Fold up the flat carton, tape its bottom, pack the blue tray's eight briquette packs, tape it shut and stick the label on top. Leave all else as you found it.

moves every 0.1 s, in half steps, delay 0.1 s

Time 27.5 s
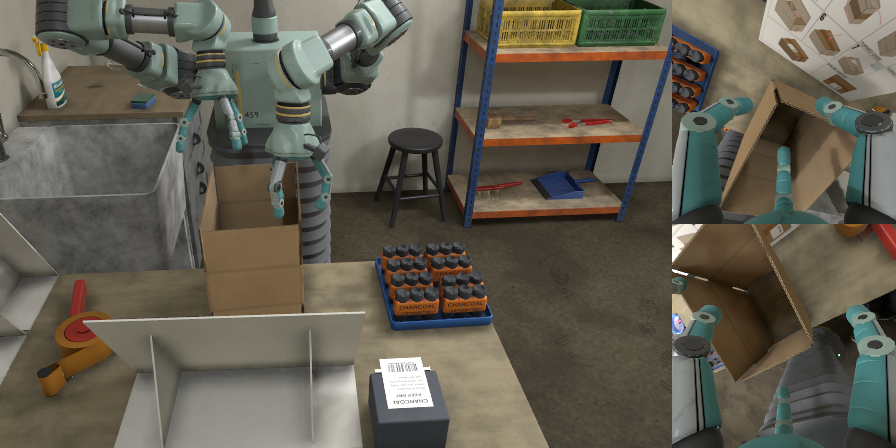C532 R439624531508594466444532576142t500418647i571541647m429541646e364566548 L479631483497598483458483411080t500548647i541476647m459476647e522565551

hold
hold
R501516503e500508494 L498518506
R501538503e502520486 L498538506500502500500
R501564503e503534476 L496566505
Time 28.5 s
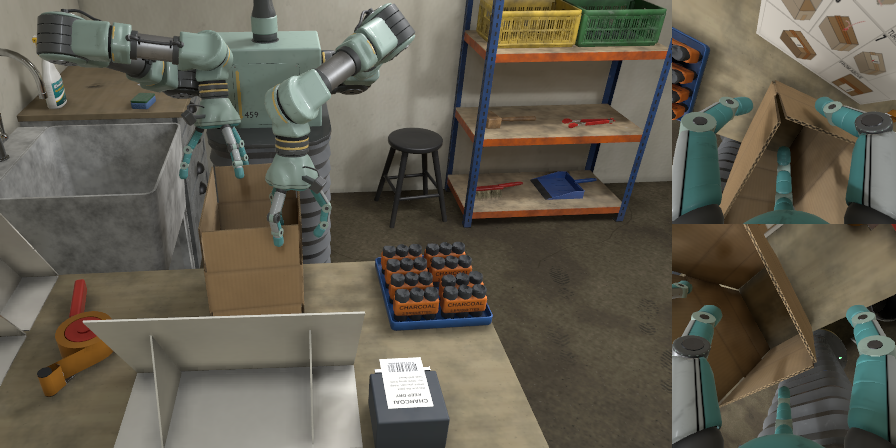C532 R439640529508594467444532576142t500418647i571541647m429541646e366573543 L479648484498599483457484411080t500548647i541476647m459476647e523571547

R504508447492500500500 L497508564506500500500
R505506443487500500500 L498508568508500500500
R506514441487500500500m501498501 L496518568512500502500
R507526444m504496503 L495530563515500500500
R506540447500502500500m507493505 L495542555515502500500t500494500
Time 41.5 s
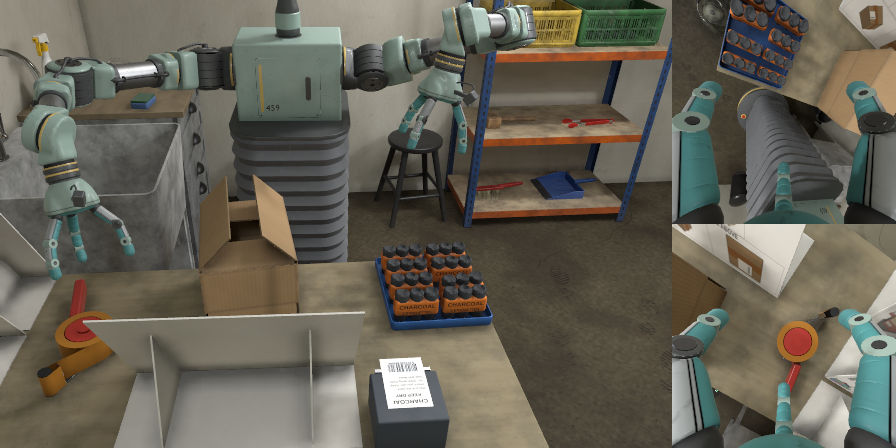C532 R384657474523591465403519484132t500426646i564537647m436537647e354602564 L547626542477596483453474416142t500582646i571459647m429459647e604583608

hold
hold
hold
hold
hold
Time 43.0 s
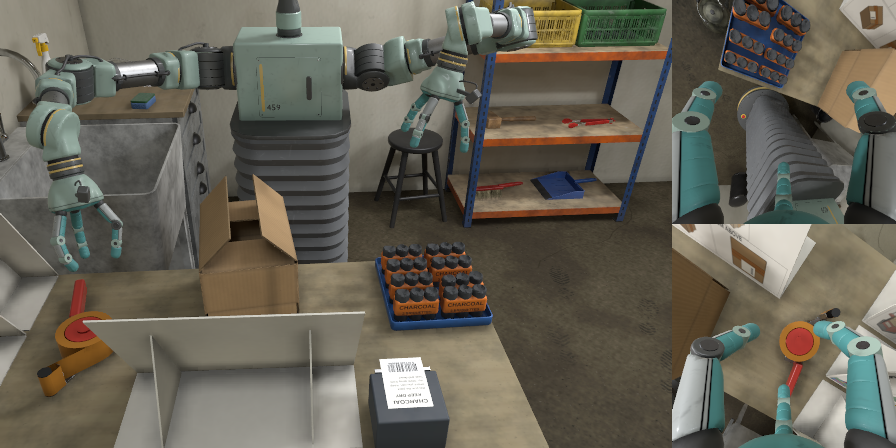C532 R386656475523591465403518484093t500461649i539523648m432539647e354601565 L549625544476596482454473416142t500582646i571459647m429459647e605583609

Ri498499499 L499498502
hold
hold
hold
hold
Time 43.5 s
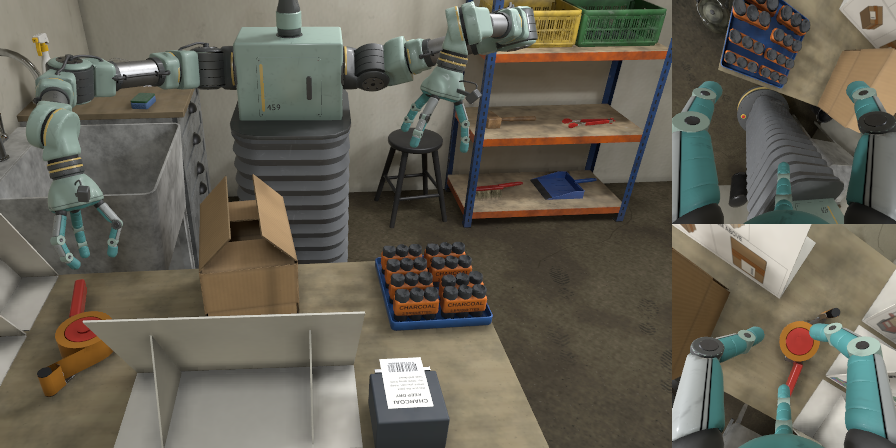C532 R386655475523591465403518484087t500466647i536521647m432539647e354601565 L549625544476596482454473416142t500582646i571459647m429459647e605583609

R499496504
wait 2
R486512510505500506500
R473532521512502510500
R451560535521502519500
R435580549530502526500
R422594555536502532500
R419600559537504535500
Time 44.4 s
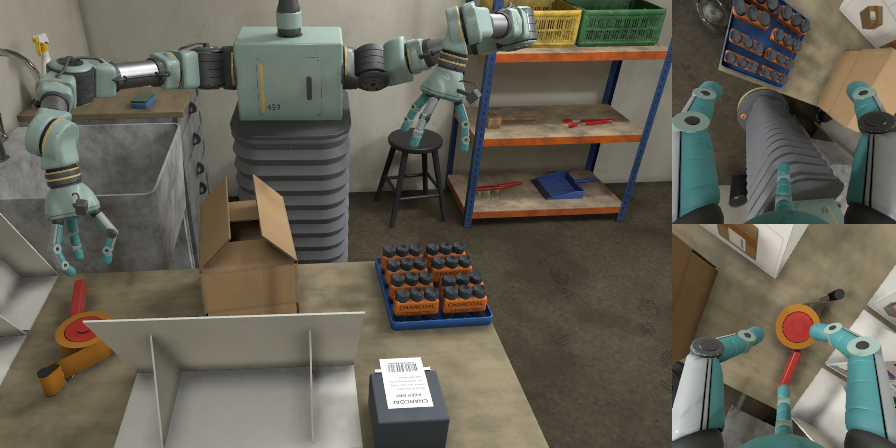C532 R379664480514595473402511486087t500466647i536521647m432539647e354602564 L549625544476596482454473416142t500582646i571459647m429459647e605583609

R420602557537504535500
R425602554534504533500
R440598544528502525500
R461590532517500518500
R480584519510500509500
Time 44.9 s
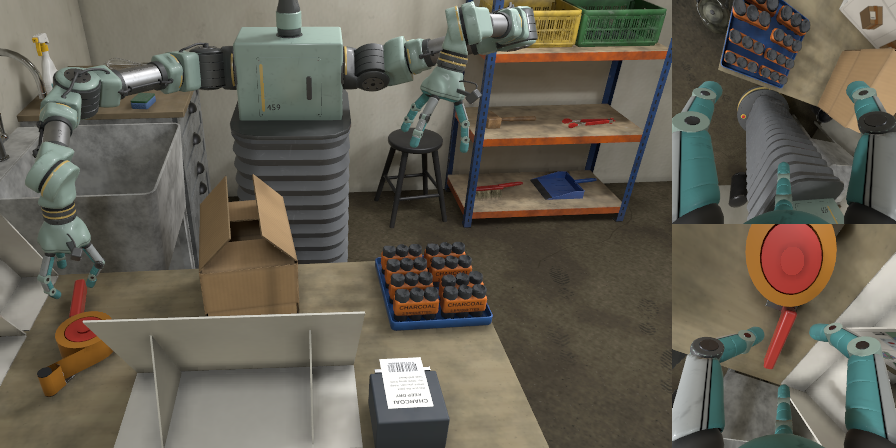C532 R363685491492600498401491488087t500466647i536521647m432539647e357608560 L549625544476596482454473416142t500582646i571459647m429459647e605583609

R491578510
R498568506
R503554503
R507538504
R509524505
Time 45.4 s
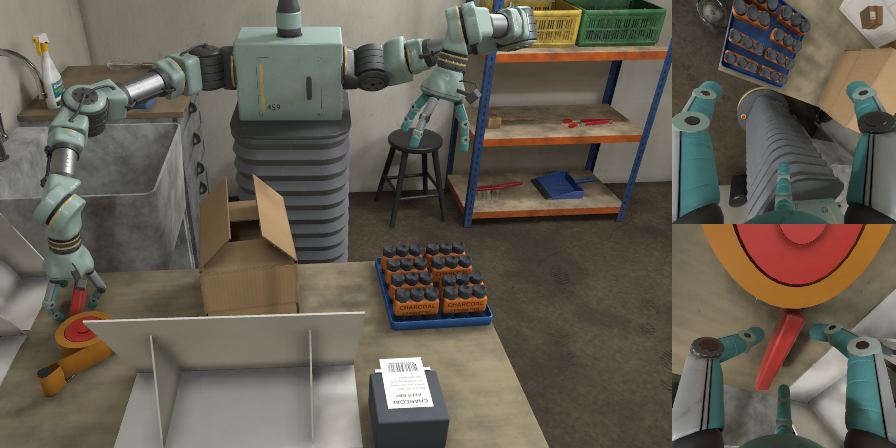C532 R360701493488599502401488488087t500466647i536521647m432539647e360617558 L549625544476596482454473416142t500582646i571459647m429459647e605583609

R511512505
R511504505
hold
hold
hold
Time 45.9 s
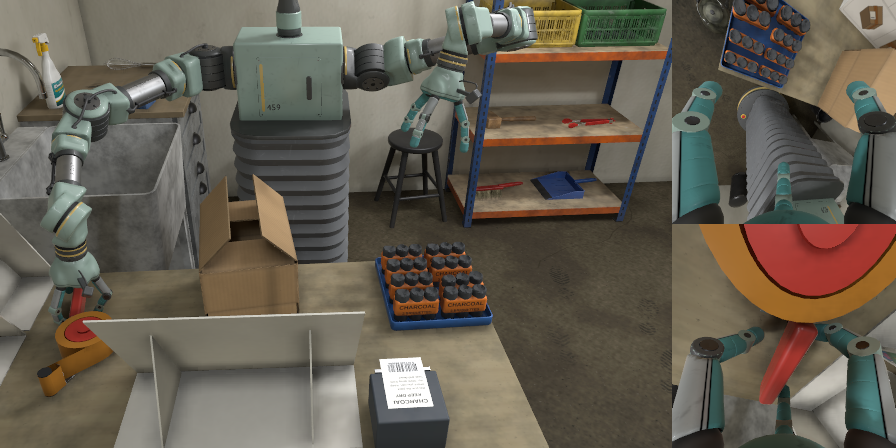C532 R362704494488599502401488488087t500466647i536521647m432539647e361619558 L549625544476596482454473416142t500582646i571459647m429459647e605583609

hold
Rt500513502
Rt500519498
Rt500528488
Rt500530482
Rt500525483
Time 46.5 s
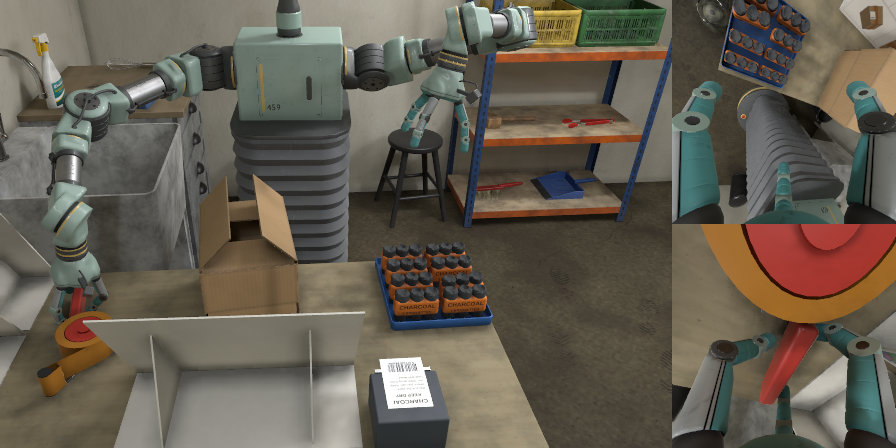C532 R362704494488599502401488488074t500486644i536521647m432539647e361619558 L549625544476596482454473416142t500582646i571459647m429459647e605583609

Rt500522483
Rt500521482i499493499m501494501
Rt500520482i499486499m502490502
Rt500520482i496481498m503486502
Ri493479497m504482503
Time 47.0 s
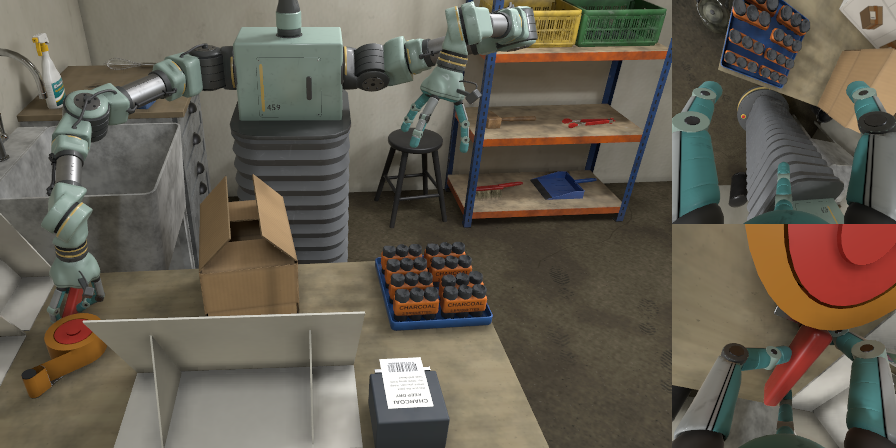C532 R362705494488599502402488488070t500502635i536530647m431543645e361619558 L549625544476596482454473416142t500582646i571459647m429459647e605583609

Ri489477496m504480503
hold
hold
hold
hold
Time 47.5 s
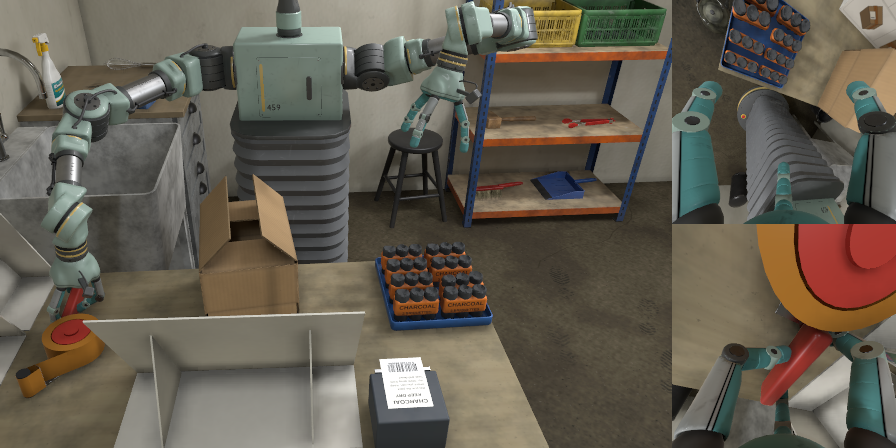C532 R362705494488599502401488488068t500501636i535530646m431536646e361619558 L549625544476596482454473416142t500582646i571459647m429459647e605583609

R501494503
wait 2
R510490509501504498500
R519484519503510497500
R534476532508516494500
R546468540511522493500
R555462546511526491500
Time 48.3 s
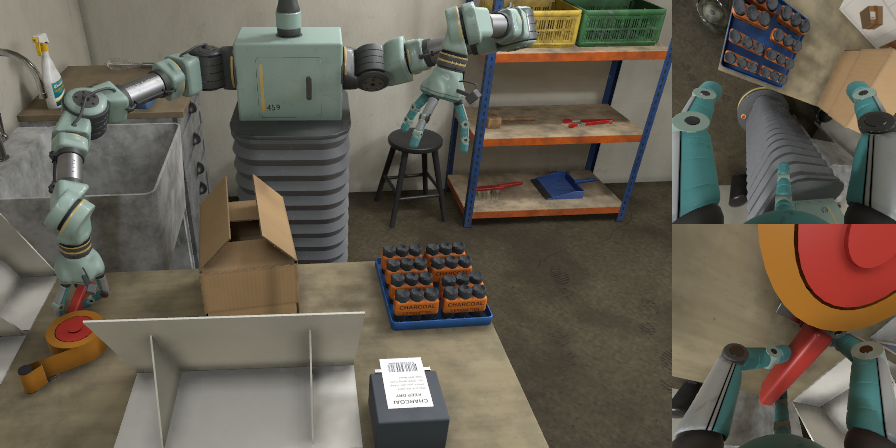C532 R366703496490599506401490493067t500501636i534531646m430535646e360618558 L549625544476596482454473416142t500582646i571459647m429459647e605583609

R557458547511528491500
R557458545514528490500
R558456541514530488500
R560454535515532486500
R561452532515536484500
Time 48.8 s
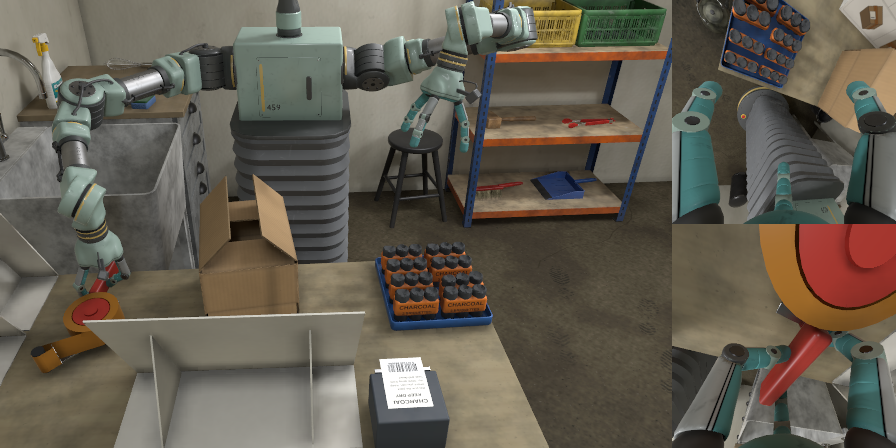C532 R378695506499598518401497512067t500501636i534531646m430535646e359613559 L549625544476596482454473416142t500582646i571459647m429459647e605583609

R559448527516538482500
R556448522517540480500
R551448518515542478500
R548448515516542476500
R541448511514544475500
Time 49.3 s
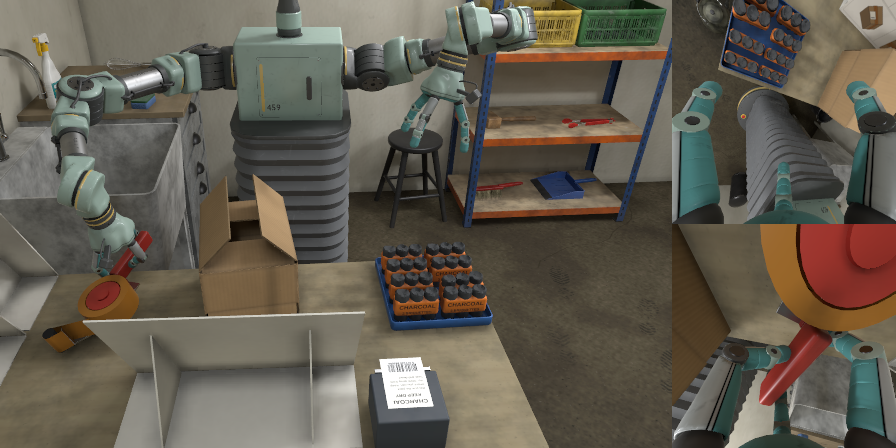C532 R390686510518594528408506539067t500501636i534531646m430535646e359611559 L549625544476596482454473416142t500582646i571459647m429459647e605583609

R536448507512544474500
R528450504510544474500
R522450505509544471500
R515452505507544471500
R509454505505544470500
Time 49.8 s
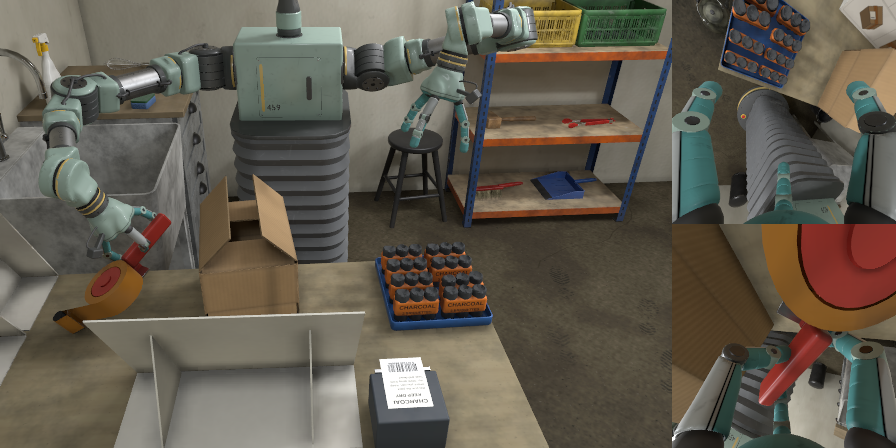C532 R397676511545585527427517566067t500501636i534531646m430534646e355612562 L549625544476596482454473416142t500582646i571459647m429459647e605583609

R504456508505544470500
R498458508503542471500
R492460512501544471500
R487462515499544470500
R483464520497544470500
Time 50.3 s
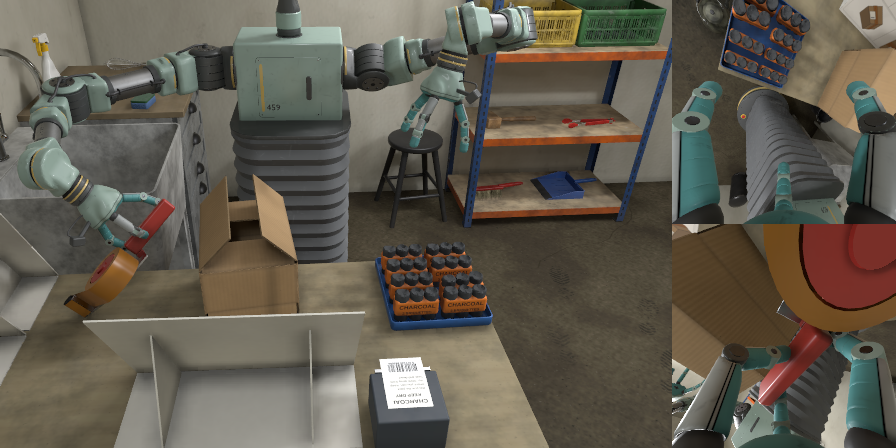C532 R398668512568573512456527586067t500501636i534531646m430534646e345615572 L549625544476596482454473416142t500582646i571459647m429459647e605583609

R478466523494544471500
R477468526492544472500
R473470532490544472500
R474472536490544472500
R470472541488544471500
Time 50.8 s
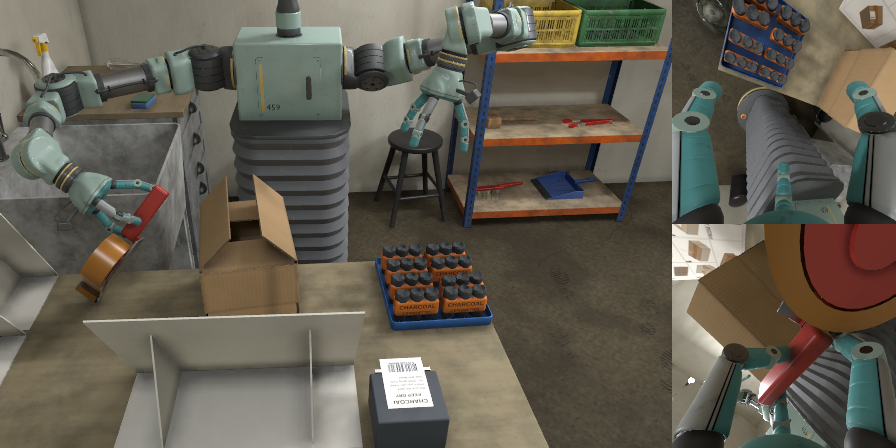C532 R394662516581556486491536593067t500501636i534532646m430533646e333619590 L548625544476596482454473416142t500582646i571459647m429459647e605583609

R471472547487544473500
R471470554485544474500
R473470559482544476500
R475468561480544477500
R477468566479544479500
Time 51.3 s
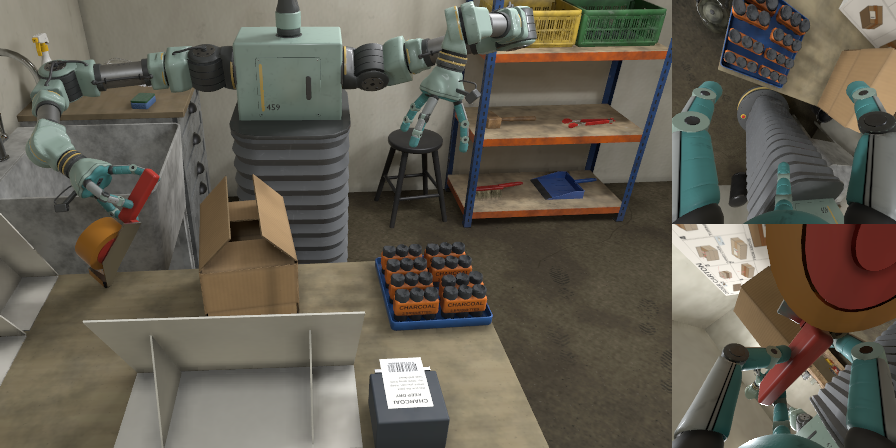C532 R388657524582537456527543586067t500501636i534532646m430533646e324618615 L548625544476596482454473416142t500582646i571459647m429459647e605583609

R478466571479544479500
R481468574479544481500e501486620 Le499498497
R484470577478544483500e507512626 Le499498497
R490474581476544482500i503485500m503508500
R493478582476542484500i500483499m505514500
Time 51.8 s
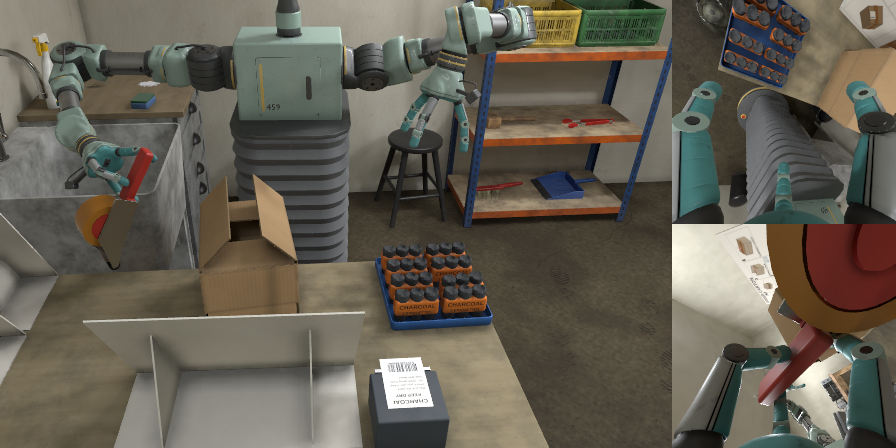C532 R384650538568518428558548566068t500501636i534532646m430533646e323614640 L548625544476596482454473416142t500582646i571459647m429459647e604583609

R499482571479534487500i496480499m505514500
R504484556482526490500i490477497m506505502
R506488533i489477497m506490505
Rm506479507
hold
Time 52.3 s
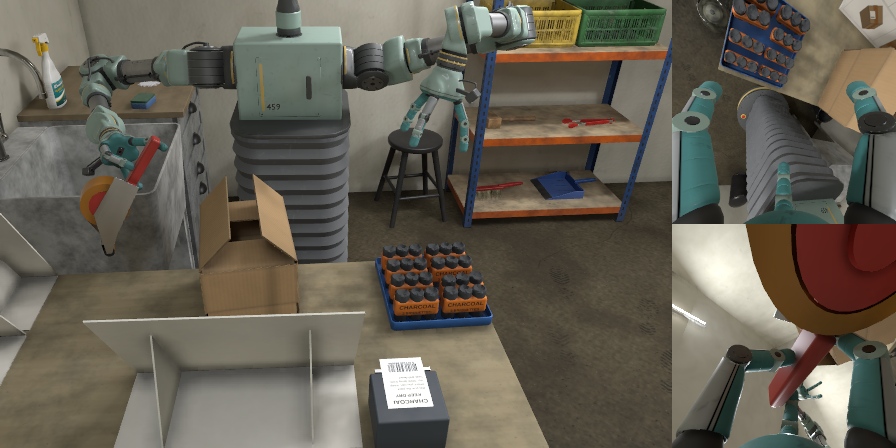C532 R383647549552503415574549546077t500506633i536532646m434552645e330630664 L548625544476596482454473416142t500582646i571459647m429459647e604583609

hold
R501494503499500502500m506489504
hold
hold
hold
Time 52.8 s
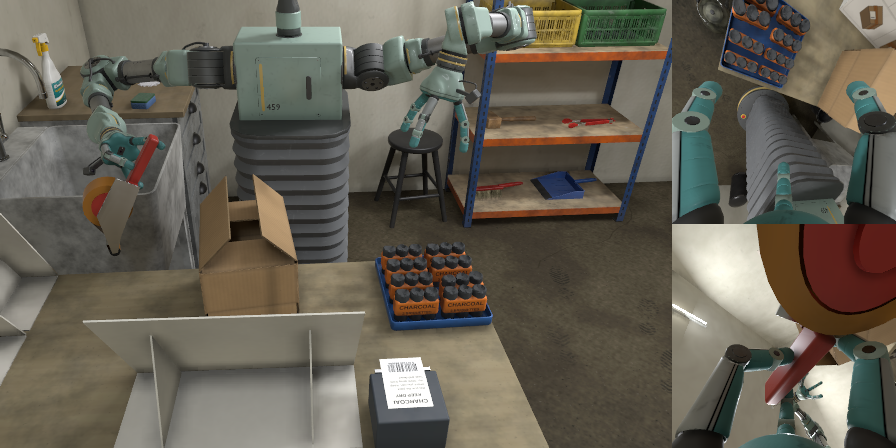C532 R383647549552503414574549546074t500504634i536532646m432545646e330630665 L548625544476596482454473416142t500582646i571459647m429459647e604583609

R507482492500496500500m507491504 L477498506502496501500
R515464479503490499500 L450498507501492503500
R526438462506480495500 L408498513503488503500
R537420449509472492500 L376498516503484505500
R546408441509468490500 L356496518505480506500
